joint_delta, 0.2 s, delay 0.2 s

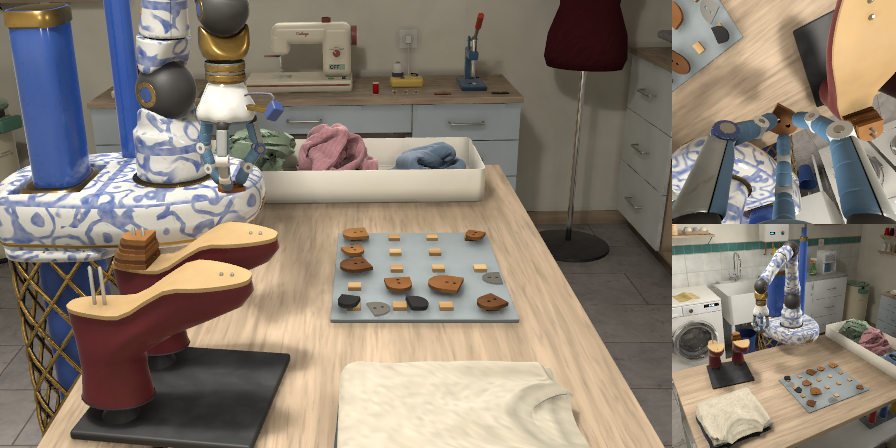R joints 31 5 -31 122 1 55 88, 221 -303 274, -3 -1 -100, -87 -49 3, 22, tips 0 -18 147, 17 10 147, -17 10 147. Torso joints 592. Base. Camera 424 -1460 637, -3 93 -36, 100 3 -2

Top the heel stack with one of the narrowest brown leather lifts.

R583540413464531501599485t500513494i481489489m518490490
